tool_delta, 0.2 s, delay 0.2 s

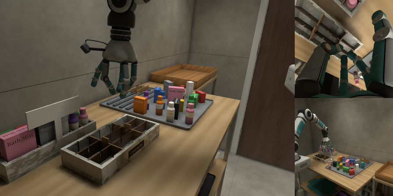R -84 186 615, -5 100 -2, 71 5 70, 16, tips 0 -16 147, 89 -29 145, 10 13 147, -9 13 147, -43 -14 147. Base. Camera 354, 1 32 95, 100 -5 0

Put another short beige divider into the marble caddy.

R569594519501506536499t500500500i500500500m500500500r501500500l500500500
